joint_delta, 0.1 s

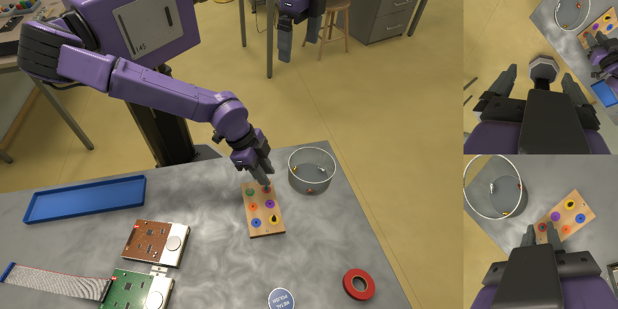R joints 111 16 46 81 -65 -44 48, 640 -67 83, 39 17 -91, 39 -92 0, 26. L joints 150 -4 14 74 23 -90 41, 562 137 317, 0 0 -100, 0 -100 0, 94. Torso joints 731. Camera 899 -361 643, -51 39 -76, 69 72 -10

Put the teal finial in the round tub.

R494497497497495506501500
